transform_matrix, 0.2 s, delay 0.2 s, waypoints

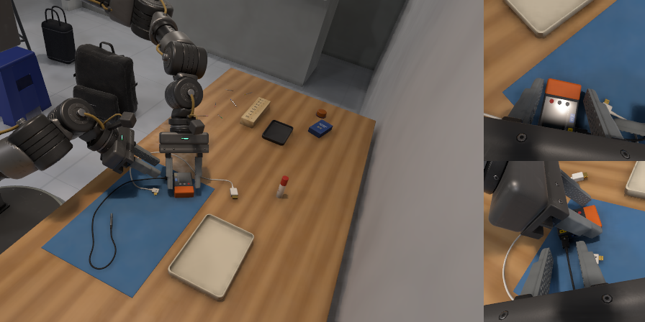R 624 25 849, 67 41 -62, 53 -85 1, 32. L 704 25 833, 32 -51 -80, -85 -53 -1, 53. Camera 935 -526 1425, -15 76 -64, 93 33 18
right matrix: 0.523 0.528 0.669 0.624 0.335 -0.849 0.409 0.025 0.784 0.010 -0.621 0.849; gripper: 0.032
left matrix: 0.420 -0.849 0.321 0.704 -0.681 -0.529 -0.507 0.025 0.600 -0.005 -0.800 0.833; gripper: 0.053

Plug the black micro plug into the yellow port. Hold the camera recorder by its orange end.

right matrix: 0.520 0.520 0.677 0.609 0.333 -0.854 0.400 0.018 0.787 0.018 -0.617 0.889; gripper: 0.046
left matrix: 0.473 -0.781 0.408 0.694 -0.607 -0.624 -0.492 0.039 0.639 -0.015 -0.769 0.866; gripper: 0.065
